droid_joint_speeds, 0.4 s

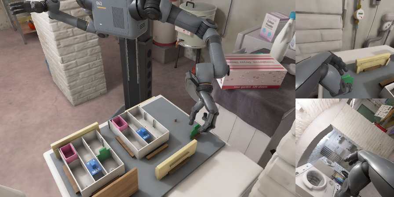R joints -34 4 66 128 -69 51 -151, 289 -492 333, 86 50 7, 50 -86 5, 96, tips 17 -13 122, 29 106 124, 6 107 125, -18 107 121. L joints -36 63 29 93 -119 32 -117, 457 613 71, 57 -23 -79, -41 -91 -3, 32, tips 17 -22 124, 26 -71 125, 6 -71 124, -13 -40 67. Torso joints 669. Base. Camera 1037 706 646, -69 -37 -62, -47 88 0

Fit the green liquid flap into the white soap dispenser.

[0.00, 0.00, 0.00, 0.00, 0.00, 0.00, 0.00, 0.00, 0.000, 0.000, 0.000, 0.000, 0.000, 0.000, 0.000, 0.000, 0.000, 0.000, 0.000, 0.000, 0.00, 0.00, 0.00, 0.00, 0.00, 0.00, 0.00, 0.80, 0.000, -0.011, 0.000, -0.001, 0.015, 0.000, 0.000, 0.016, 0.000, 0.000, 0.000, 0.000, 0.000, 0.000, 0.000, 0.000]
